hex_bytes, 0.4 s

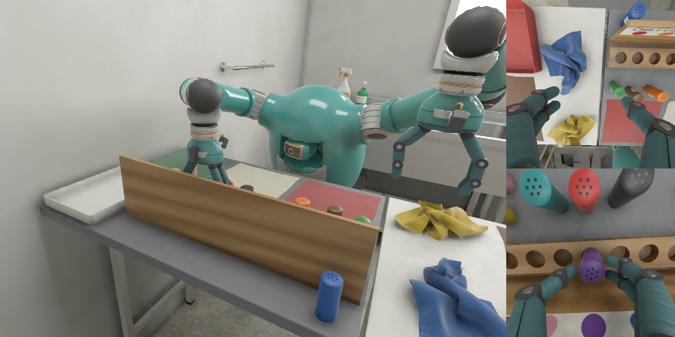R -97 335 622, 0 100 1, 89 1 -46, 41, tips 0 -29 145, 12 28 147, -12 28 146. L 326 199 476, -1 100 -1, -88 0 48, 90, tips 0 54 146, 12 -53 147, -12 -53 147. Base. Camera 425, 2 38 92, 100 -5 0

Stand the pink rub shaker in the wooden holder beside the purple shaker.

8207F0697800800800A9E8007E580180080F80180081C80180080080080080080047F800800800800800800800800800800800800
